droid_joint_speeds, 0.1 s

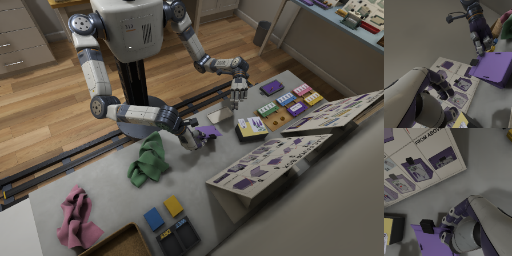R joints 56 11 -37 73 52 -78 90, 682 15 93, -7 86 -50, 71 -31 -63, 0, tips 16 38 124, 24 52 125, 7 51 124, -10 43 56, -22 42 51. L joints 22 25 5 103 72 -59 -55, 631 233 124, 64 -30 -70, -39 67 -64, 20, tips 15 -31 123, 23 -66 125, 6 -66 124, -10 -40 65, -21 -39 59. Torso joints 583. Base. Camera 964 -326 802, -41 38 -83, 55 83 11

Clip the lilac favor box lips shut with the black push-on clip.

[0.03, -0.09, 0.16, -0.38, 0.17, -0.13, 0.23, 1.00, 0.000, 0.000, 0.000, 0.000, 0.000, 0.000, 0.000, 0.000, 0.000, 0.000, 0.000, 0.000, 0.000, 0.000, 0.000, -0.23, -0.15, 0.30, -0.22, 0.23, 0.36, -0.20, 0.75, -0.001, 0.062, 0.017, 0.000, -0.030, 0.010, 0.000, -0.028, 0.008, 0.000, 0.000, 0.000, -0.003, 0.010, 0.010, 0.000, 0.000, 0.000, 0.00]
